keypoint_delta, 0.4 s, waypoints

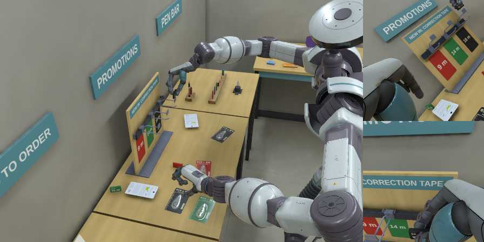R -67 859 1538, -21 84 -50, -90 3 43, 5, tips 21 44 154, 34 66 155, 9 72 154. L -40 1015 1015, -49 83 28, 57 54 -62, 40, tips 21 -16 153, 22 -100 154, 9 -54 93. Base. Camera 1183, -2 56 83, 100 4 0

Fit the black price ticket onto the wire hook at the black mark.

R502504500492500503502500500t502506499i499496498m500498499 L500500500t500500500i500500500m500500500 B500500500
